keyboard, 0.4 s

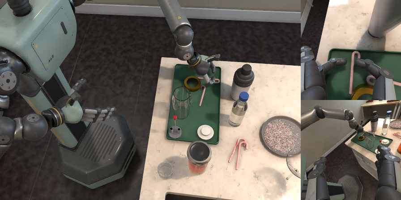R -247 833 526, 59 44 67, 64 24 -73, 126, tips 0 -75 145, 23 74 147, 0 74 147, -23 74 147. L 213 1127 805, 61 79 1, -13 11 -98, 18, tips 0 19 129, 23 -98 133, 0 -17 130, -23 -98 133. Camera 1160, -6 85 52, 100 7 0

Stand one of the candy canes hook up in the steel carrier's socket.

L> a1 f9 s1 x1
